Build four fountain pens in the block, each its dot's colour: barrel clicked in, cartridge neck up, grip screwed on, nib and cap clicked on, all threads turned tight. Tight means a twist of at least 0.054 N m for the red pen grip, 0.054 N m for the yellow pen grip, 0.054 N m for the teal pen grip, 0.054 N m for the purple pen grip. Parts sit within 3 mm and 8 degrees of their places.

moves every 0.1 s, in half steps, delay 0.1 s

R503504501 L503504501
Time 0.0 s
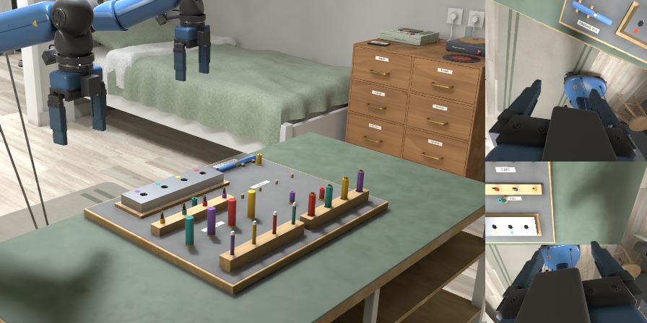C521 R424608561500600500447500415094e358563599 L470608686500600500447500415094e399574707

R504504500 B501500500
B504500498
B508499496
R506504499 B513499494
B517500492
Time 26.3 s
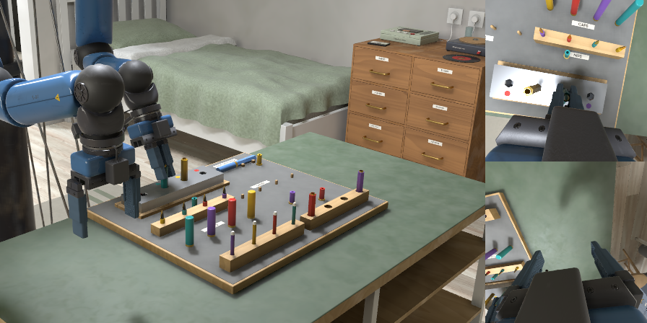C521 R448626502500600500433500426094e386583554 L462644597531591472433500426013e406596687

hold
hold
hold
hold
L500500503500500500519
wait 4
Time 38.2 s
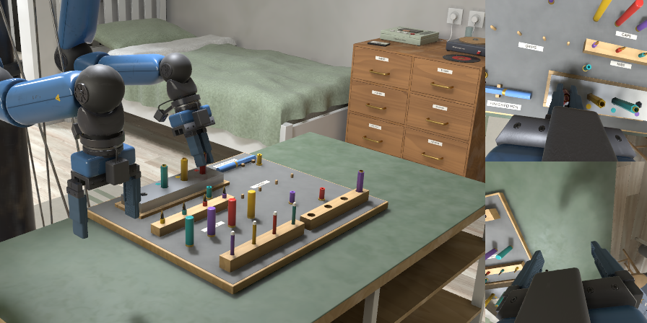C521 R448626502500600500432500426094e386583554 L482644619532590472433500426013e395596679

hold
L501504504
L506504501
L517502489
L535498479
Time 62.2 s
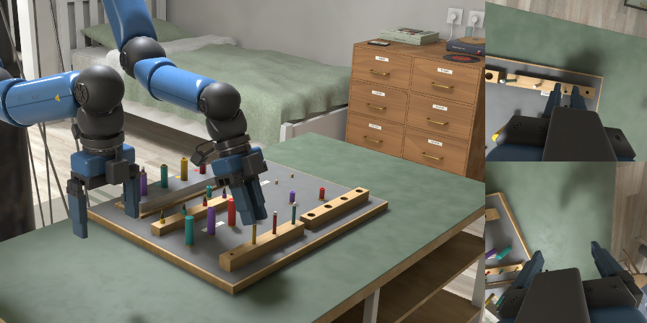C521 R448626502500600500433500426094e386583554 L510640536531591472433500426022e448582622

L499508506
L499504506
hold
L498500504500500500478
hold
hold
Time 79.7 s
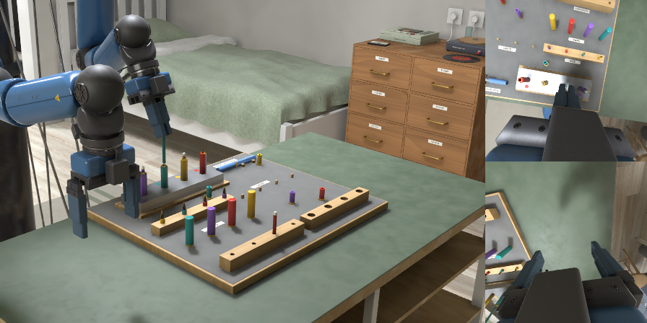C521 R448626502500600500433500426094e386583554 L461620598531591472433500426006e409598683

L501522504
L501528504
L501538504
L501546504
L501552504
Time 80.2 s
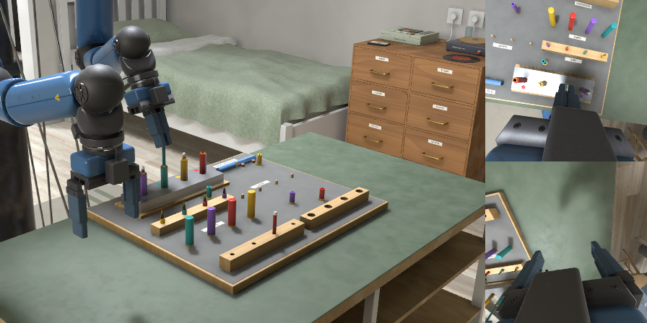C521 R448626502500600500433500426094e386583554 L461627598532590471433500426006e408597685

L501550504
L501542504
L501532504
L501522504
L501516504
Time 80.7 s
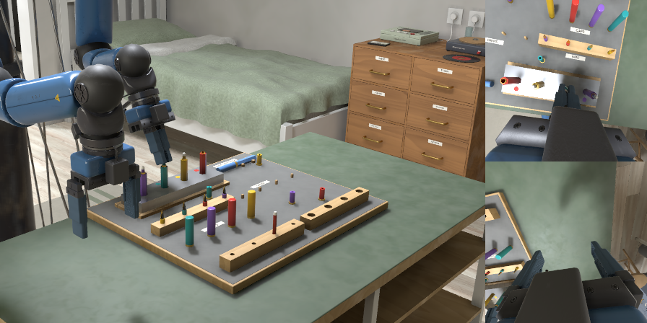C521 R448626502500600500433500426094e386583554 L461635598532590471433500426006e406596688

L501510504
L501506504
L501504504
hold
hold
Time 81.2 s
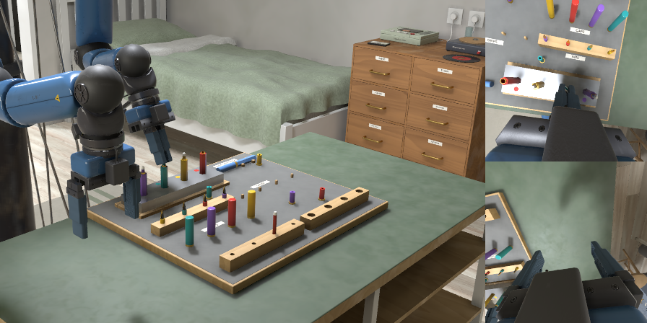C521 R448627502500600500433500426094e386583554 L461635598531591471433500426006e406596688

hold
L501504504500500500516
hold
hold
hold
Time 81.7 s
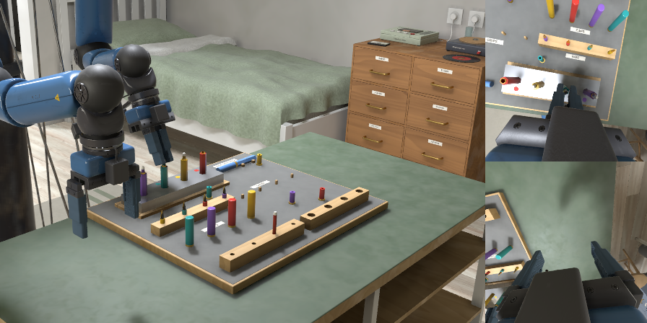C521 R448626502500600500433500426094e386583554 L461636598531591472433500426020e406596688

hold
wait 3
L513500494
L526500481
L545498463
L563496448
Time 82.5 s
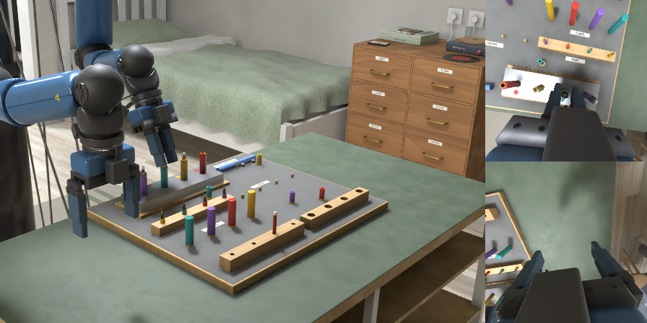C521 R448626503500600500433500426094e386583554 L463635596531591472433500426022e408597684

L574494439
L576494438
L578492438
L577490439
L576492438
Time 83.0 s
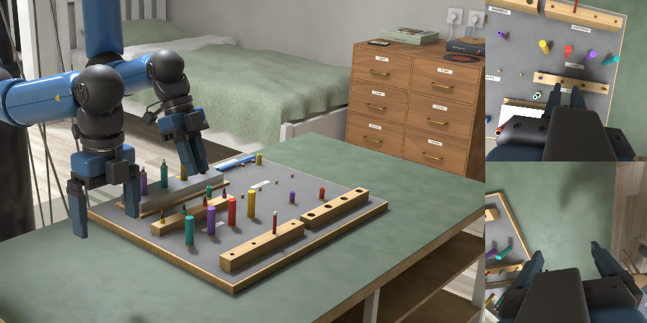C521 R448626502500600500433500426094e386583554 L483634579531591472433500426022e420600662

L577494436
L578494438
L577496436
L576500438
L574504439
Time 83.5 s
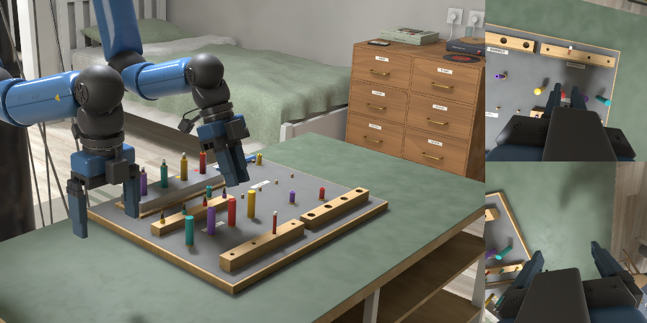C521 R448626502500600500433500426094e386583554 L504632561531591472433500426022e437594642

L566512448
L554520458
L532524476
L514522491
hold
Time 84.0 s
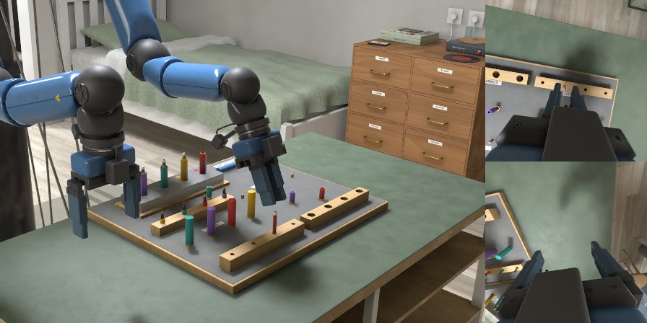C521 R448626502500600500433500426094e386583554 L520635547531591472433500426022e451584628

hold
L498502504
hold
hold
hold
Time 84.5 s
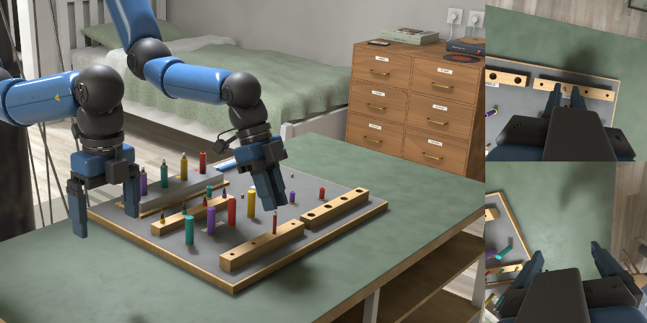C521 R448626502500600500433500426094e386583554 L521637547531591472433500426022e451584627

hold
hold
L498500504
hold
L498500504
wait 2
L501510504
L501520504
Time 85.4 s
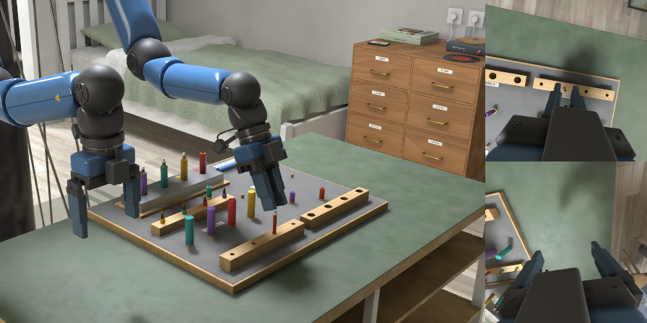C521 R448626502500600500433500426094e386583554 L520637547531591472433500426022e451584627

L501522504
L500516503
L500510503
hold
hold
